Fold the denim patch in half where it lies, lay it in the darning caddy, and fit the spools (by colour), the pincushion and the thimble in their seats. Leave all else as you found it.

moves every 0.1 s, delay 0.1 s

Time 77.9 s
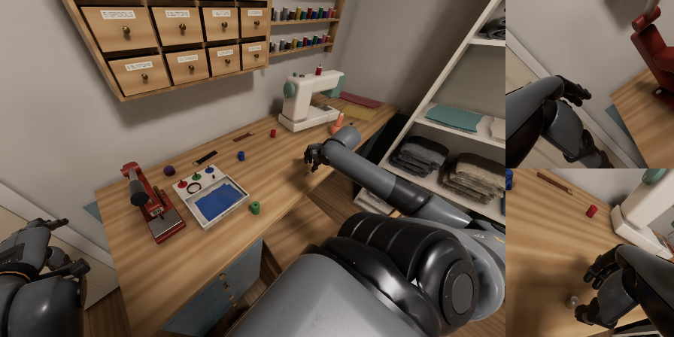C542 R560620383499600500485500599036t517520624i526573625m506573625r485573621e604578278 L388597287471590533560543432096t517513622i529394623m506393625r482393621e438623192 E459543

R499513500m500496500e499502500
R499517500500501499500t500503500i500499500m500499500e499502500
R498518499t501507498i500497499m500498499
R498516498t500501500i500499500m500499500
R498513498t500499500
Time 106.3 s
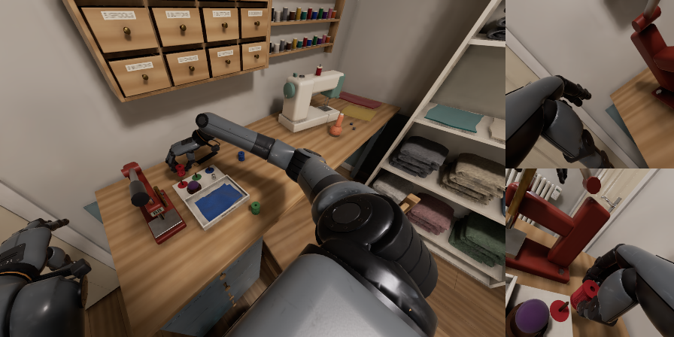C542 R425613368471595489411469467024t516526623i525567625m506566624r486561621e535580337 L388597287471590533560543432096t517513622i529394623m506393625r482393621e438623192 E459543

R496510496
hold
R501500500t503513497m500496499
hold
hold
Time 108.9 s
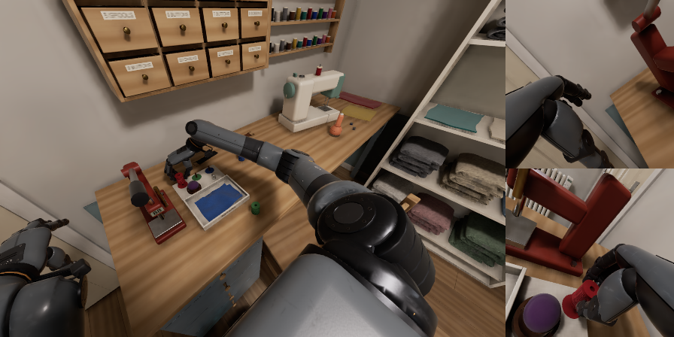C542 R423622367483598489408480466023t517526624i525567625m506565624r486561621e527580336 L388597287471590533560543432096t517513622i529394623m506393625r482393621e438623192 E459543

R500506500
R500505500t501513497
R500505499
R500505499
R500505500
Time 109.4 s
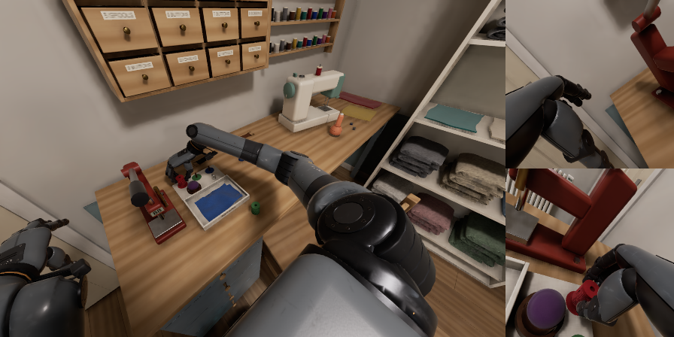C542 R423626367483598488408480466023t517526624i525567624m506565624r486561621e527581336 L388597287471590533560543432096t517513622i529394623m506393625r482393621e438623192 E459543

R500505500
R500506500
R500500500
hold
hold
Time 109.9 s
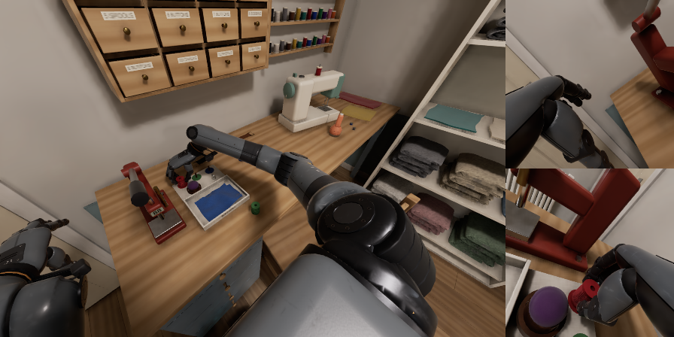C542 R423627367483598489408480466023t517527623i525567625m506565624r486561621e526582335 L388597287471590533560543432096t517513622i529394623m506393625r482393621e438623192 E459543

hold
hold
hold
Rt501510498i499493499
Rt501504499i500497499m500499499
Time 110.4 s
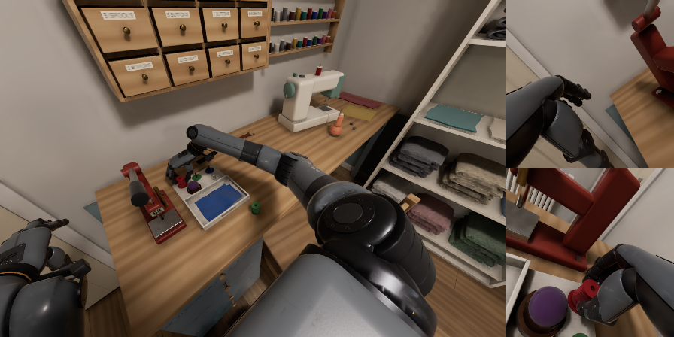C542 R423627367483598489408480466023t517527623i525567625m506565624r486561621e526582335 L388597287471590533560543432096t517513622i529394623m506393625r482393621e438623192 E459543

Rt500499500i500501500m500501500
Rt500499500r500501500
Rt500499500i500502500m500502500r500503500
Rt500498500i500502500m500503500r500504500
Rt500495500i500504500m500505500r499506500
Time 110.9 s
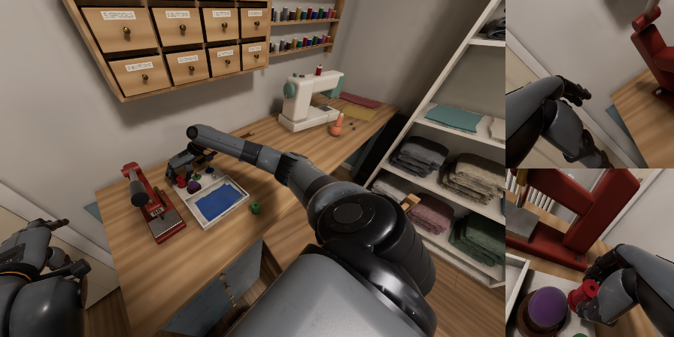C542 R423627367483598489408480466027t517525624i526570625m506567624r486563621e526582335 L388597287471590533560543432096t517513622i529394623m506393625r482393621e438623192 E459543

Rt500494500i501506500m500507500r499510500
Ri500504500r499510500
hold
R501499500
R501491500
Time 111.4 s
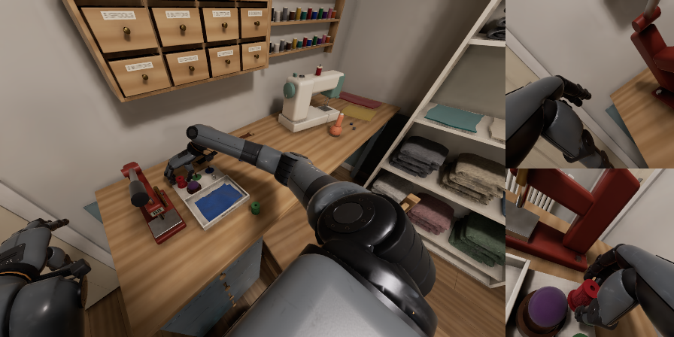C542 R423627367483598489408480466039t516519624i526575625m506575624r485575621e526582335 L388597287471590533560543432096t517513622i529394623m506393625r482393621e438623192 E459543

R501481500t500499500i500501500m500501500r500501500
R503471498t500495500i500505500m500505500r500505500
R509465496500499500500m500505500
R523471491501498499500
R538485484502496498500
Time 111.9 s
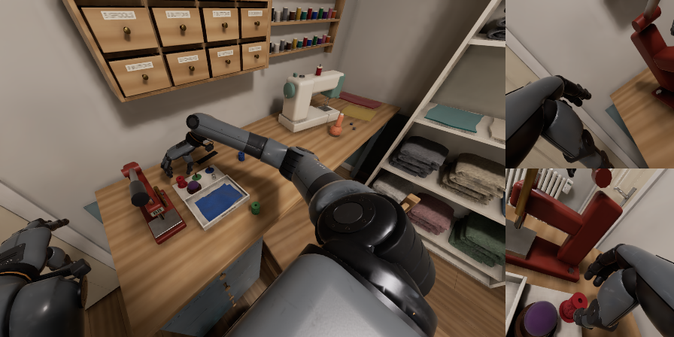C542 R427614366483598489409480465048t516515624i526579625m506579624r485579621e530578337 L388597287472590533560543432096t517513622i529394623m506393625r482393621e438623192 E459543

R546495481502495497500
R549499480501496497500e548493495
R549501480501496497500
R548502479502495496500
R548501480502495496500
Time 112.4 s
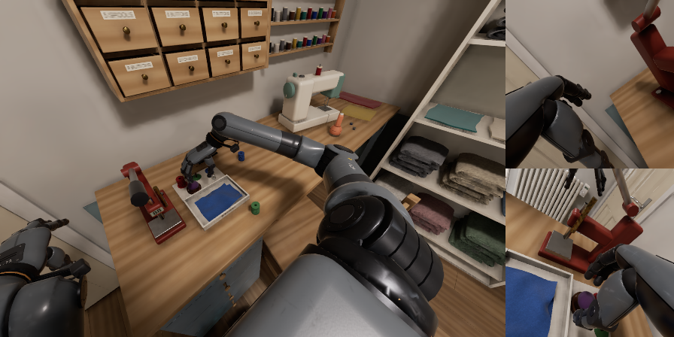C542 R452611356488599492411486457049t516514624i527580625m506580624r484580621e554575335 L388597287472590533560543432096t517513622i529394623m506393625r482393621e438623192 E459543

R549501480502495497500
R549501480502495497500
R549501480501496496500e541471480
R548501480501496496500e537463479
R547501481502495497500e533463476
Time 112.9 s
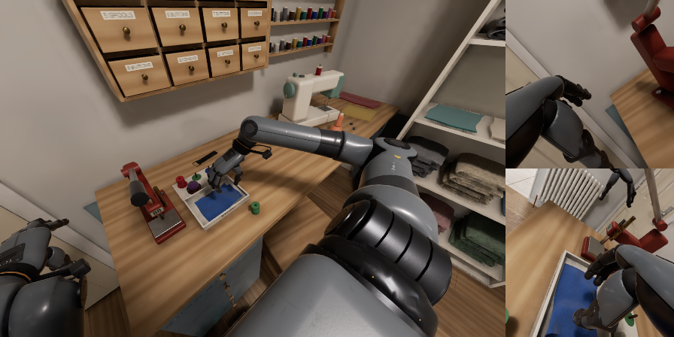C542 R478611345494600496414493450049t516514624i527580625m506580624r484580621e578564326 L388597287472590533559543432096t517513622i529394623m506393625r482393621e438623192 E459543

R545502481502495497500e529472474 Le501500499
R542504482501496496500e528497471
R533508486501497497500
R521513493
R510512498
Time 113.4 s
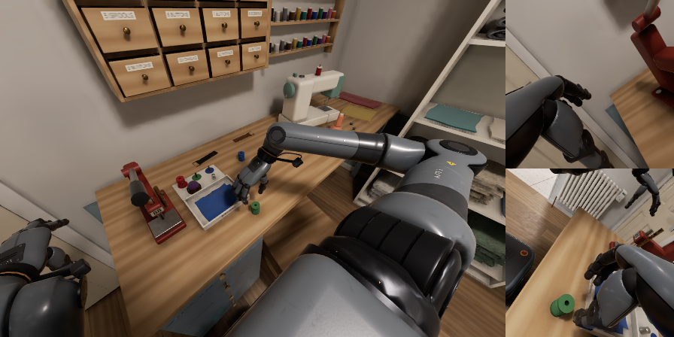C542 R499614336499600500417499444049t516514624i527580625m506580624r484580621e594556312 L388597287472590533559543432096t517513622i529394623m506393625r482393621e438623192 E459543

hold
R501501500
R501500499500500499500
hold
R500500500t500502500i500499500r500499500
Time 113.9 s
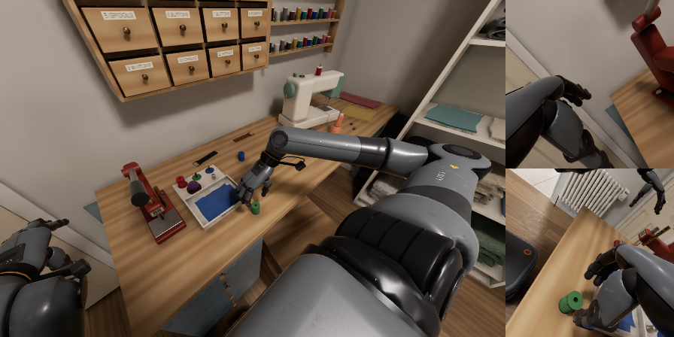C542 R500616336500600500418499443049t516514624i527580625m506580624r484580621e595557310 L388597287471590533560543432096t517513622i529394623m506393625r482393621e438623192 E459543

R500504500t500505500i500495500m500495500r500495500
R500511500
R500517499t500501500i500499500m500501500
R501520499t501505500i500498500m500499500
R501518499t500501500m500498500e498500502
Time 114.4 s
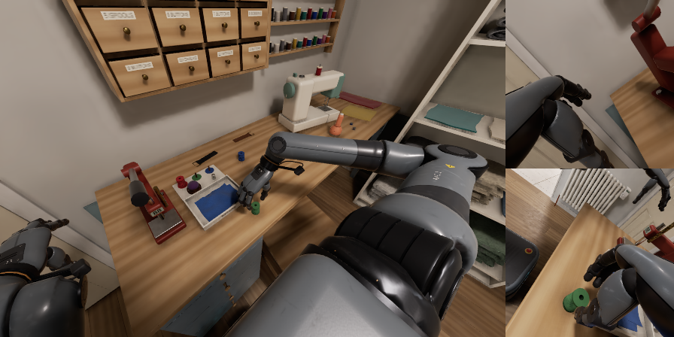C542 R501623335500600499418500443042t517518624i526576625m506577624r485575621e595558310 L388597287471590533560543432096t517513622i529394623m506393625r482393621e438623192 E459543

R500516499t500503500i500497500m500498500
R500510499500500499500t500499500i500499500m500499500
R500504499
Ri500501500
Ri500499500r500499500
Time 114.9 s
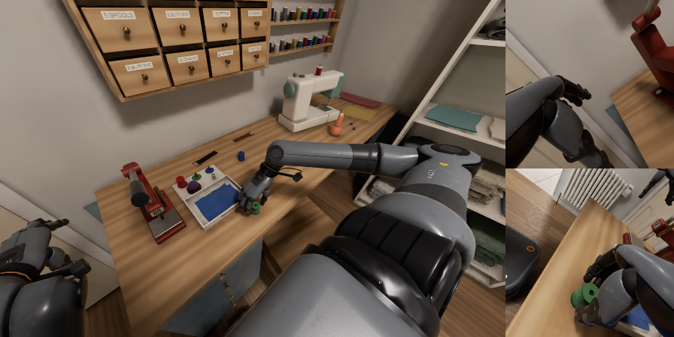C542 R501627335501600499418500443038t517519624i526574625m506575624r485575621e594558311 L388597287471590533560543432096t517513622i529394623m506393625r482393621e438623192 E459543

Rt500505500i499495500m500495500r501494500
hold
R500500500i499494500m500495500r501494500
Rt500504500i499494500m500495500r501494500
Rt500504500i499494500m500496500r501494500
Rt500504500i499494500m500495500r501494500
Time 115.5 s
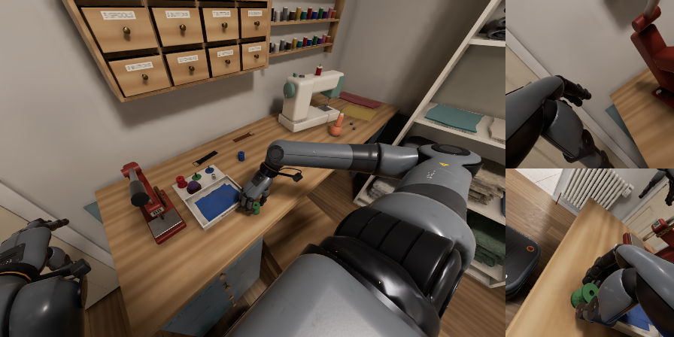C542 R501627335501600499418500443027t517524624i525567625m506569624r486567621e594558311 L388597287471590533560543432096t517513622i529394623m506393625r482393621e438623192 E459543

Rt500502499i500498499m500499500
Rt501508498i500496498m500499499
Rt501513497i500494498m500498499
Rt501514497i499493498
Ri499492498m500496499r500498500
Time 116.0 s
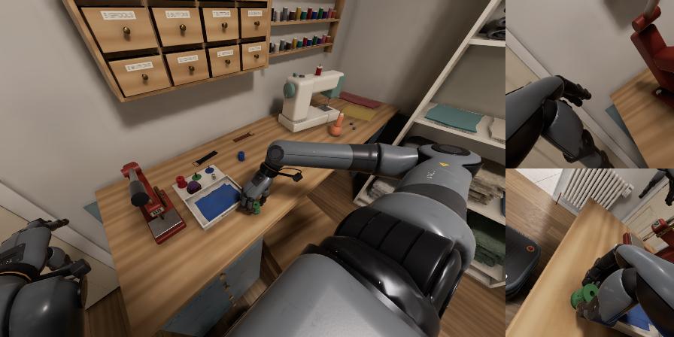C542 R501627335501600499418500443023t517526623i525564625m506567624r486561621e594558311 L388597287471590533560543432096t517513622i529394623m506393625r482393621e438623192 E459543

Ri499491498m500495499
Rt502512497
Rm500495498
hold
R500494500
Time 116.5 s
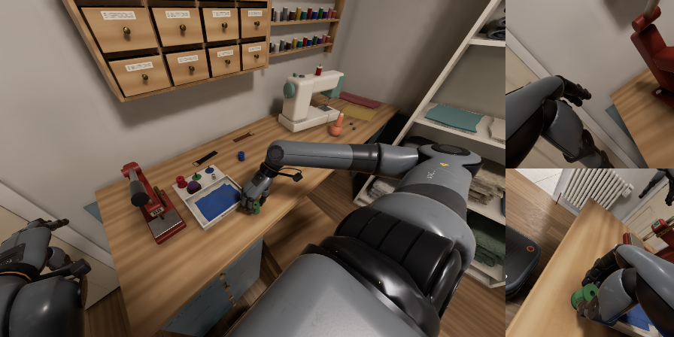C542 R501627335501600499418500443022t516527623i525564625m506567625r486559621e594558311 L388597287471590533560543432096t517513622i529394623m506393625r482393621e438623192 E459543

R500484500
R498473501
R495466503500500500500
R486469509500504500500e494489509
R473479517500510500500e486483519
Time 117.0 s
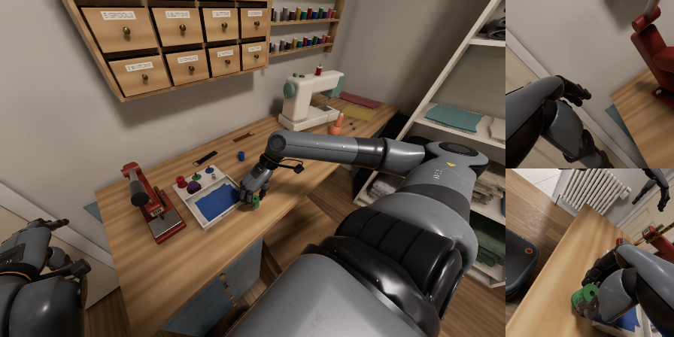C542 R500617336500600500418500443022t516527623i525564625m506567624r486559621e594556311 L388597287471590533560543432096t517513622i529394623m506393625r482393621e438623192 E459543

R464490524500514500500
R461497527500516501500
R459500528500516501500
R458500528500516501500
R457500527501516501500
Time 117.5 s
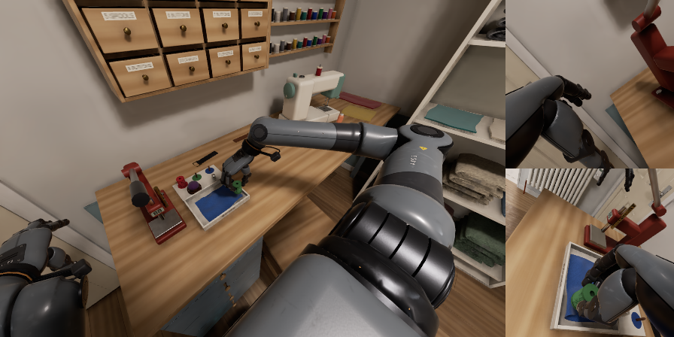C542 R480612349501600499405501468022t516527623i525564625m506567624r486559621e580558325 L388597287471590533560543432096t517513622i529394623m506393625r482393621e439623191 E459543

R456501527501516501500
R456501528501516501500
R456501528501516501500
R456501528501516501500
R457501527501516501500
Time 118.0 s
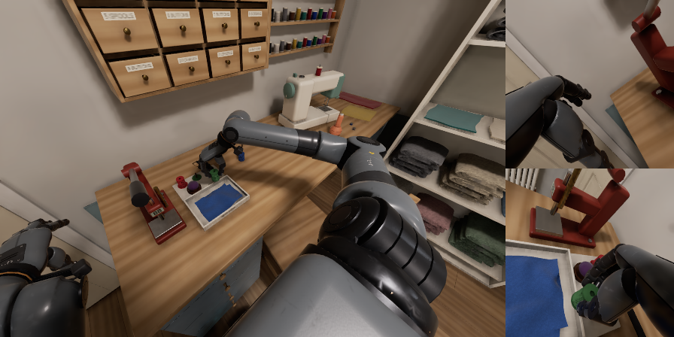C542 R459612363501600499400501494022t516527623i525564625m506567624r486559621e564568333 L388597287471590533560543432096t517513622i529394623m506393625r482393621e439623191 E459543

R459502526501515500500
R461503524501515500500
R469506519501512501500
R481510512501507501500
R492511505
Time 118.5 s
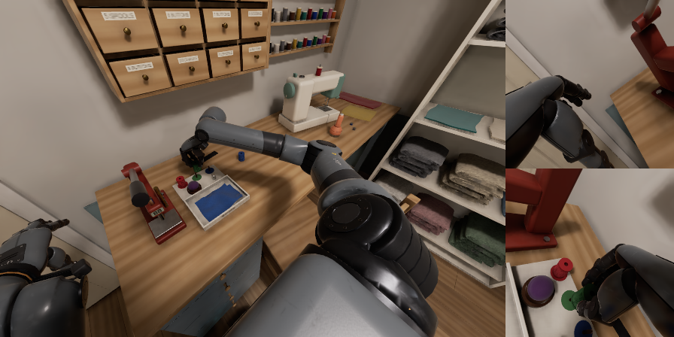C542 R438613377500600499402501521022t516527623i525564625m506567624r486559621e543574338 L389597287471590533560543432096t517513622i529394623m506393625r482393621e439623191 E459543

R498506502
hold
R499500499501500500500
hold
R500500500
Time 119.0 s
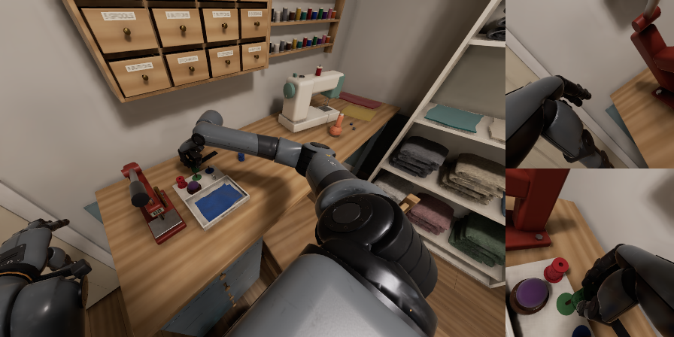C542 R436616378500600500403500523022t516527623i525564625m506567624r486559621e541575338 L388597287471590533560543432096t517513622i529394623m506393625r482393621e439623191 E459543

R500501499
R498503496
R497503494
hold
hold
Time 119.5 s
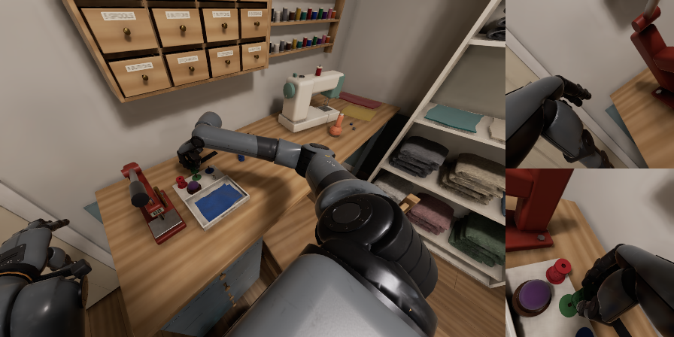C542 R435617377500600501403500523022t516527623i525564625m506567624r486559621e541576338 L388597287471590533560543432096t517513622i529394623m506393625r482393621e439623191 E459543

hold
R501501500
R500504500
R500505500
R500506500
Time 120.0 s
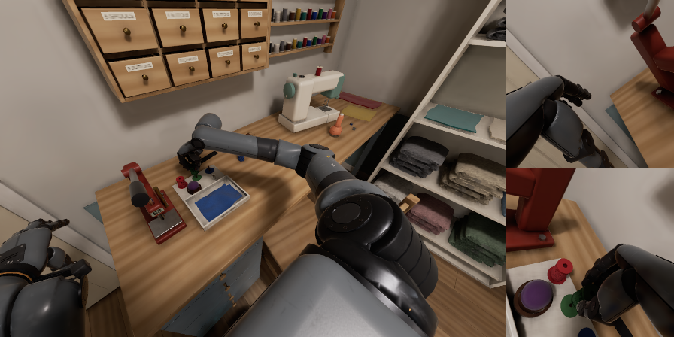C542 R435618377500600500403500523022t516527623i525564625m506567624r486559621e541576338 L388597287471590533560543432096t517513622i529394623m506393625r482393621e439623191 E459543

R500506500
R500506500
R500505500
R500505500
R500506500
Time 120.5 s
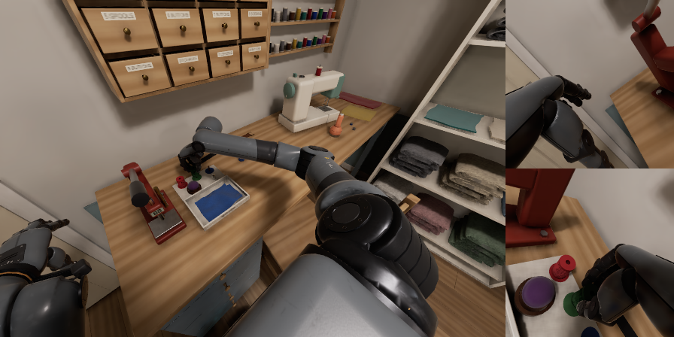C542 R435621377500600501403500523022t516527623i525564625m506567624r486559621e541577337 L388597287471590533560543432096t517513622i529394623m506393625r482393621e439623191 E459543

R500506500
R500506500
R501506500t503513497
R501505500
R500505500
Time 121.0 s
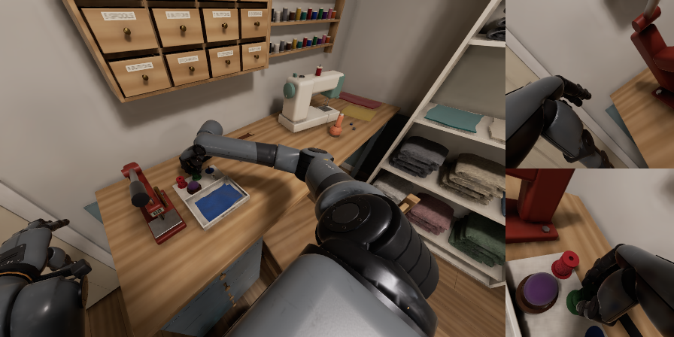C542 R435625377500600501403500523022t517527623i525564625m506567624r486559621e541579336 L388597287471590533560543432096t517513622i529394623m506393625r482393621e439623191 E459543

R500505500
R500506500
R500505499
R500499500
R500499500
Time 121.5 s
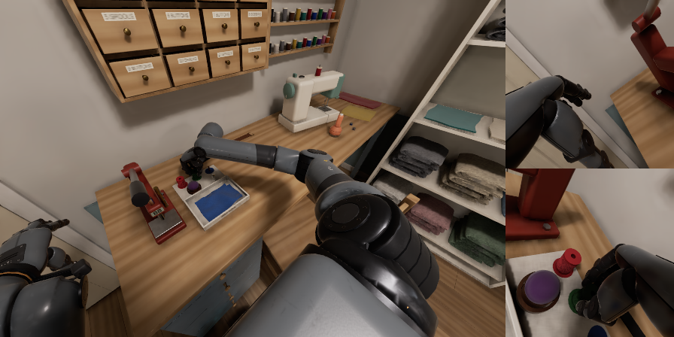C542 R435626377500600501403500523022t518527623i525563625m506566624r486559621e540580336 L388597287471590533559544432096t517513622i529394623m506393625r482393621e438623192 E459543

hold
hold
hold
hold
Rt500508498i500495498m500497499
Rt500502500i500499500m500499500
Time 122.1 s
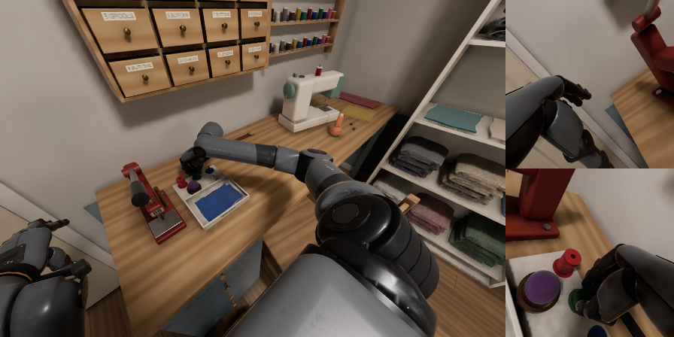C542 R435626377500600501403500523022t518527624i525564625m506567624r486559621e540579336 L388597287471590533560543432096t517513622i529394623m506393625r482393621e439623191 E459543

Rt500499500i500501500m500501500r500501500
Rt500499500i500501500m500502500r500502500
Rt500498500i500502500m500502500r500503500
Rt500498500i500503500m500503500r500503500
Rt500494500i501508500m500506500r499509500
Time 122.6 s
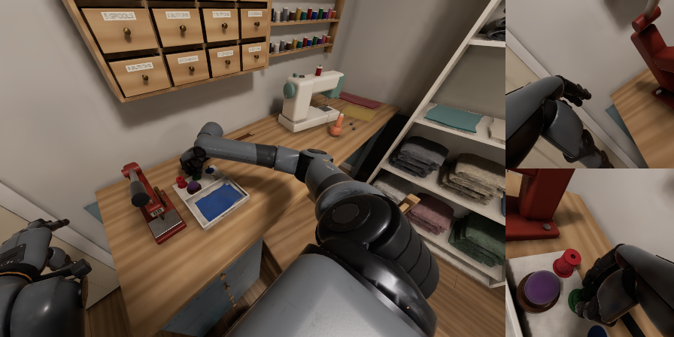C542 R435626377500600501403500523026t517524624i525565625m506569624r486561621e540579336 L388597287471590533560543432096t517513622i529394623m506393625r482393621e439623191 E459543

Rt500496500m500504500r499509500
Rr499510500
hold
R500497500r500503500
R500487500
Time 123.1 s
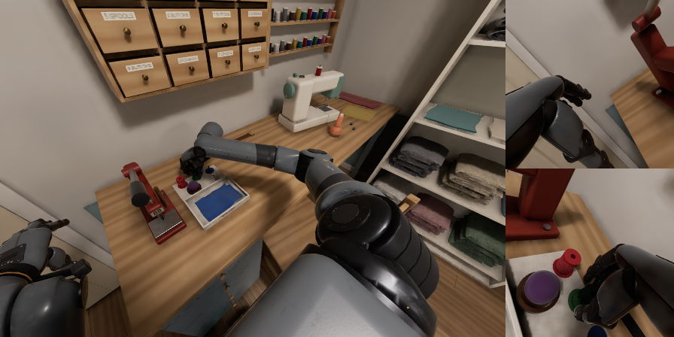C542 R435626377500600501403500523037t517520624i526573625m506573624r485573621e540579336 L388597287471590533560543432096t517513622i529394623m506393625r482393621e439623191 E459543

R502477501t500497500i500503500m500503500r500502500
R506469503500502500500t500494500i501507500m500507500r499506500
R513469509500505500500
R526480519500510500500
R537493527499514500500
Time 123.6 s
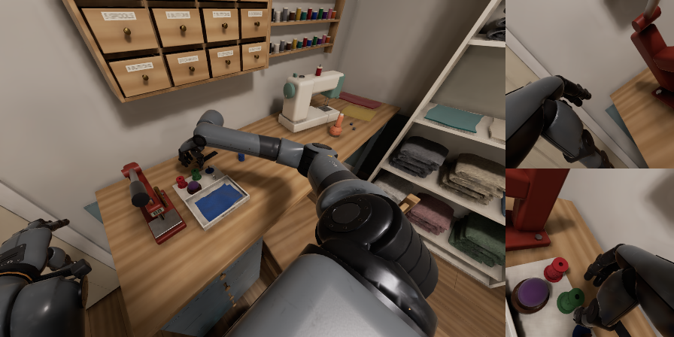C542 R438614379500600501404500527047t517515624i526579625m506579624r485579621e543575338 L388597287472590533560543432096t517513622i529394623m506393625r482393621e439623192 E459543

R543500531499516500500
R543501531500516500500
R542500531500516500500
R542500531500516500500
R543501531500516500500e520491495
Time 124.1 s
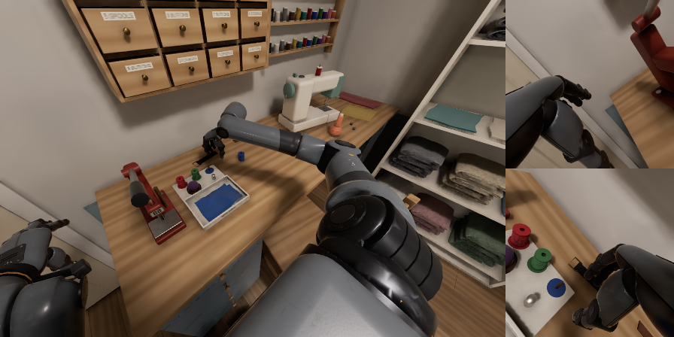C542 R459612395500600500415500553050t517514624i527580625m506580624r484580621e557572335 L388597287472590533560543432096t517513622i529394623m506393625r482393621e438623191 E459543

R542502530500516500500e518490495
R538502528500516500500
R532505523500513500500
R521511515500508500500
R510512507
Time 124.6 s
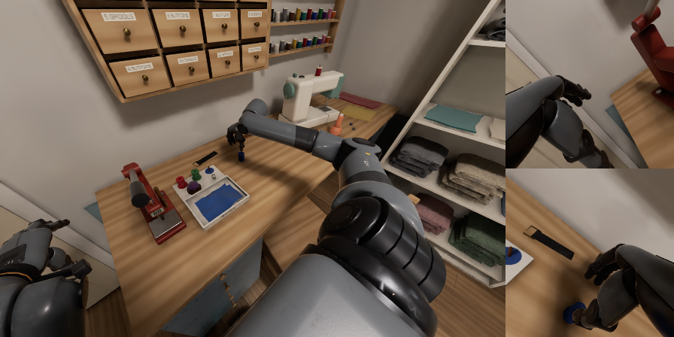C542 R481613410499600500434500575050t517514624i527580625m506580624r484580621e565568333 L388597287472590533560543432096t517513622i529394623m506393625r482393621e439623191 E459543

R503508502
R500502500
hold
hold
R500507500500500499500t500505500i500496500m500496500r500496500
